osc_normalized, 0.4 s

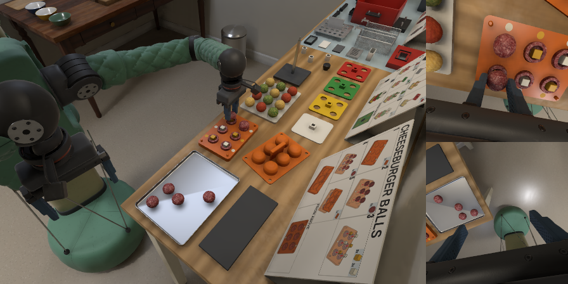R 637 77 1139, 0 0 -100, 0 -100 0, 110. L 489 607 915, 0 0 -100, 20 -98 0, 35. Base. Camera 1010 108 1579, -52 41 -75, 65 76 -4

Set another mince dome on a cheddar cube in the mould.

[0.000, 0.000, 0.000, 0.000, 0.000, 0.000, -1.00, 0.008, 0.001, -0.091, -0.001, 0.004, 0.000, 0.43, 0.000, 0.000, 0.000]
